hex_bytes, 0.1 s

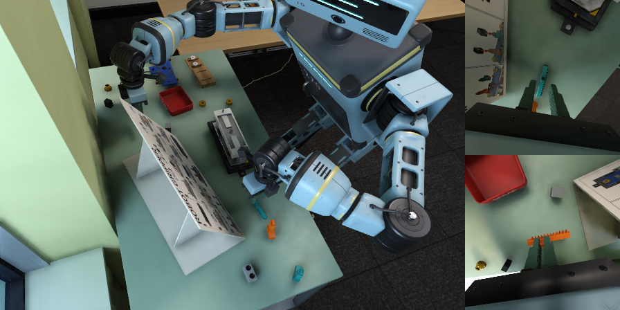R -235 795 726, 0 100 0, 40 0 -91, 7. L 149 814 440, 0 100 1, 85 0 52, 26. Base. Camera 874, 7 81 58, 100 -9 0

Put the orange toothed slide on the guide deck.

8017FD7F6800800800FFF800800800800800800C29800800800
